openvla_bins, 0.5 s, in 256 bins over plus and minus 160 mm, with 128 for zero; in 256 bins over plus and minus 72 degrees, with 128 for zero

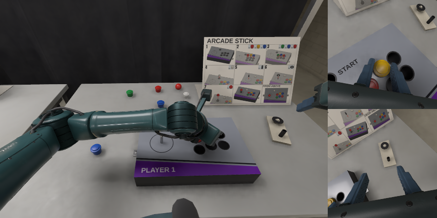R 381 4 373, 22 22 95, 93 25 -28, 60. L 147 73 496, 52 25 82, 66 49 -57, 33. Base. Camera 454, 0 -76 -65

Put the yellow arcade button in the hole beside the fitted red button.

128 128 128 128 128 128 139 128 128 128 128 128 128 112 128 128 128
